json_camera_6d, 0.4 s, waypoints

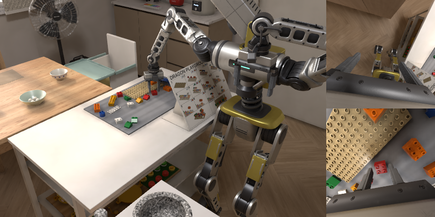R -55 -113 1894, 1 86 52, 97 -14 22, 44. L 297 -72 1032, 1 85 52, -75 -33 57, 110. Base. Camera 924, -1 -85 -52
{"right": {"position": [-0.055, -0.113, 1.894], "rotation": [-0.262, -0.496, 0.828, 0.965, -0.143, 0.219], "gripper": 0.044}, "left": {"position": [0.297, -0.072, 1.032], "rotation": [-0.658, 0.398, -0.639, -0.753, -0.334, 0.568], "gripper": 0.110}, "base": [0.000, 0.000, 0.000]}

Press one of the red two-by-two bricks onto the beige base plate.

{"right": {"position": [-0.055, -0.104, 1.900], "rotation": [-0.261, -0.501, 0.825, 0.965, -0.147, 0.216], "gripper": 0.044}, "left": {"position": [0.298, -0.072, 1.032], "rotation": [-0.658, 0.398, -0.639, -0.753, -0.334, 0.567], "gripper": 0.110}, "base": [0.000, 0.000, 0.000]}
